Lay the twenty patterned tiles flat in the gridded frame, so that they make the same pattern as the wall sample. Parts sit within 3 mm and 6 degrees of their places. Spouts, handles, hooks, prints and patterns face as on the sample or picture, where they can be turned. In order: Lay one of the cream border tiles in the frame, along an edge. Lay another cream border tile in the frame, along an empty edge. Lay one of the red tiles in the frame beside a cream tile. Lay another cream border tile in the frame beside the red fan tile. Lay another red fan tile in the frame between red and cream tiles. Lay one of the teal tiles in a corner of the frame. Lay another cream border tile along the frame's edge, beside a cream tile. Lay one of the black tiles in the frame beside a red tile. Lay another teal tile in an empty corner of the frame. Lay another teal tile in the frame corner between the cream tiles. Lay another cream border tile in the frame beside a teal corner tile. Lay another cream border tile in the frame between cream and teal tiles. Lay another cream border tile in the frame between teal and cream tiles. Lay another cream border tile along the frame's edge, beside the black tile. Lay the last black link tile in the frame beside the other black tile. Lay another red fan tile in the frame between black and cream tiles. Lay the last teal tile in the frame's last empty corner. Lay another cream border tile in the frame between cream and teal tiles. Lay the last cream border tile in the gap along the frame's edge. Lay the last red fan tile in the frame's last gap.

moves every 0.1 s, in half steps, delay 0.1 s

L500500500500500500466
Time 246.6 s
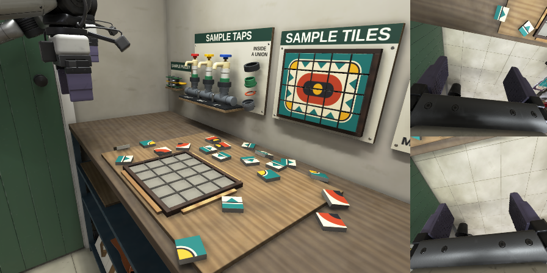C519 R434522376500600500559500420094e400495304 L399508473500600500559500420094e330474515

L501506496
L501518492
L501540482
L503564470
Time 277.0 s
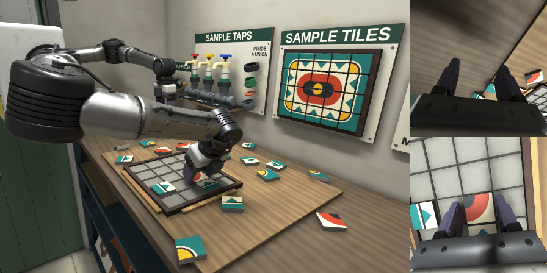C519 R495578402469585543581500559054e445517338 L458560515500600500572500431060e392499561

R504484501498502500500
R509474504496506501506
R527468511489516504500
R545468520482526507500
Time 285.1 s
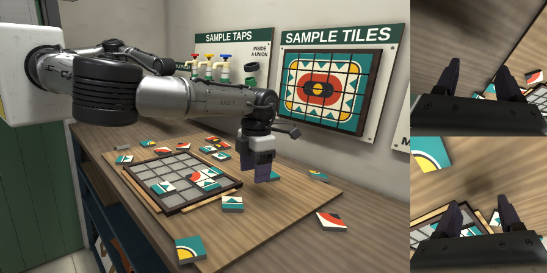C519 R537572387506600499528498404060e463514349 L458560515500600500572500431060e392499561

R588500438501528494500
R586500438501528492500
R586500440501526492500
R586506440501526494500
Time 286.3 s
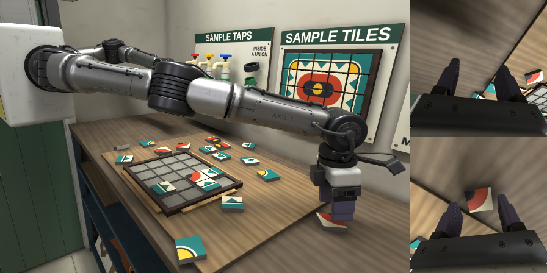C519 R571578363514599498490500400060e485518376 L458560515500600500572500431060e392499561

hold
R498510500
R498520500
R498524500
R500522502
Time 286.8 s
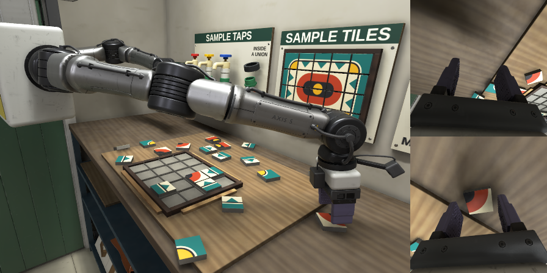C519 R571581363514599498490500400060e485519377 L458560515500600500572500431060e392499561

R502518502
R500514500
R500508500
R500506498500500500479
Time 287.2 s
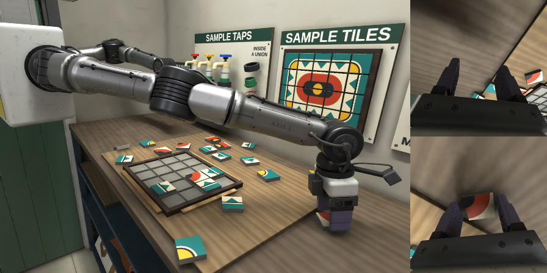C519 R571584363514599498490500400060e486521378 L458560515500600500572500431060e392499561

R500504500
R500504500
hold
hold
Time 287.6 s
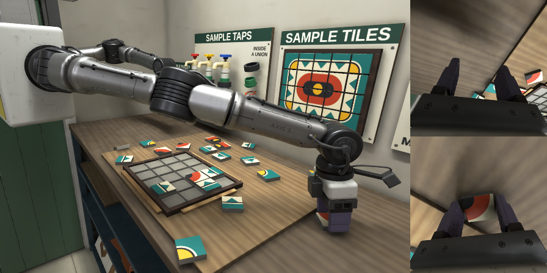C519 R571585363514599498490500400048e486521378 L458560515500600500572500431060e392499561

hold
hold
R500494500500500500491
R500486502
R498468502
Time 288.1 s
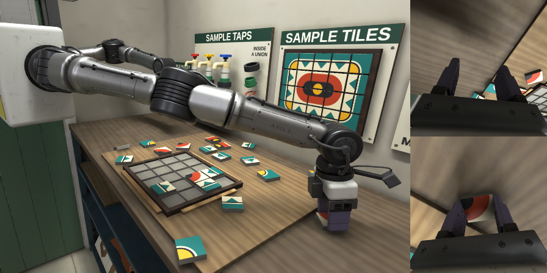C519 R571585363514599498491500400047e486520378 L458560515500600500572500431060e392499561

R491450503500498500500
R474442508502492500500
R452444516502488502500
R427462524500484502500
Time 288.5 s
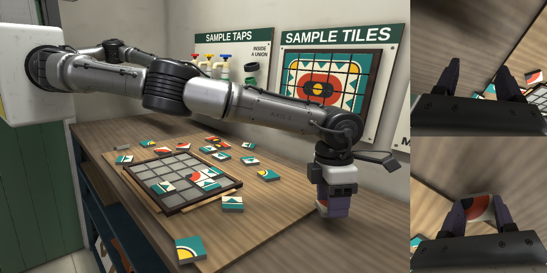C519 R567574365514599499494500400047e478514366 L458559515500600500572500431060e392499561

R411482533500478500500e420498411 Le500498500
R400496537502476502500e421508421
R398502539502476502500
R400502537500476502500
